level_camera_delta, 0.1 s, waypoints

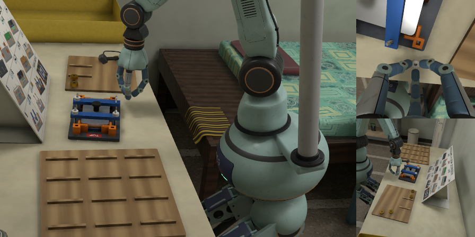R -62 784 1597, -1 100 0, 16 0 99, 15, tips 0 -17 147, 14 9 146, -12 6 145. Base. Camera 837, 5 47 88, 99 -11 0

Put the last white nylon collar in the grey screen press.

R490450490500500500486t500503499i497497499m500500500 B500500500
